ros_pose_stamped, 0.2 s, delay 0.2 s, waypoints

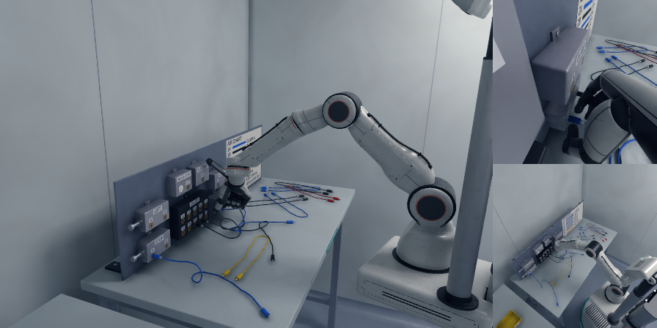R 821 59 891, 42 18 -89, 26 -96 -7, 12, tips 24 43 154, 25 91 156, 9 61 100, -14 59 89, -31 56 81. Base. Camera -178 1092 1471, 62 -74 -26, -77 -64 1
pose: {position: {x: 0.8214, y: 0.0590, z: 0.8915}, orientation: {x: -0.964, y: -0.121, z: -0.228, w: 0.064}}
gripper: {position: 0.0118}
thumb: {thumb_x: 0.0242, thumb_y: 0.0430, thumb_z: 0.1544}
index: {index_x: 0.0245, index_y: 0.0909, index_z: 0.1562}
middle: {middle_x: 0.0094, middle_y: 0.0614, middle_z: 0.1000}
ring: {ring_x: -0.0143, ring_y: 0.0588, ring_z: 0.0885}
little: {little_x: -0.0307, little_y: 0.0557, little_z: 0.0810}
base: {forward: 0.0000, left: 0.0000, turn_left: 0.000}

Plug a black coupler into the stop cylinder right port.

pose: {position: {x: 0.7951, y: 0.0502, z: 0.9076}, orientation: {x: -0.964, y: -0.121, z: -0.228, w: 0.064}}
gripper: {position: 0.0126}
thumb: {thumb_x: 0.0243, thumb_y: 0.0435, thumb_z: 0.1545}
index: {index_x: 0.0248, index_y: 0.0900, index_z: 0.1562}
middle: {middle_x: 0.0084, middle_y: 0.0614, middle_z: 0.1060}
ring: {ring_x: -0.0141, ring_y: 0.0577, ring_z: 0.0927}
little: {little_x: -0.0304, little_y: 0.0554, little_z: 0.0843}
base: {forward: -0.0004, left: -0.0005, turn_left: 0.000}
